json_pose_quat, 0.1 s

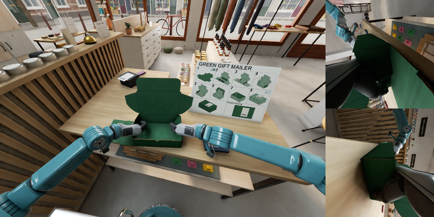R 510 -32 851, 71 15 -69, -8 99 14, 28, tips 16 37 124, 22 82 126, 4 79 125. L 497 191 851, 83 6 -55, -8 100 -1, 21, tips 15 -29 124, 21 -64 125, 4 -64 126. Base. Head 8 45. Camera 163 11 1327, 70 10 -71, 14 -99 0
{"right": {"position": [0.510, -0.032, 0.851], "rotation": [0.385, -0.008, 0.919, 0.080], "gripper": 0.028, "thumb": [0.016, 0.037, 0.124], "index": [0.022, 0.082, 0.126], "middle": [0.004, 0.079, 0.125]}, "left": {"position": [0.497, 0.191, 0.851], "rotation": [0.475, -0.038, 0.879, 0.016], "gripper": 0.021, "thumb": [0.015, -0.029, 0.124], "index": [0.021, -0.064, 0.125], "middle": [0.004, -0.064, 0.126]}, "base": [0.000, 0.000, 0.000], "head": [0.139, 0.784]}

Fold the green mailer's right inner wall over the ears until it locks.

{"right": {"position": [0.510, -0.032, 0.850], "rotation": [0.387, -0.010, 0.918, 0.084], "gripper": 0.013, "thumb": [0.016, 0.042, 0.123], "index": [0.022, 0.080, 0.126], "middle": [0.004, 0.078, 0.125]}, "left": {"position": [0.498, 0.190, 0.848], "rotation": [0.481, -0.038, 0.875, 0.018], "thumb": [0.015, -0.028, 0.125]}}
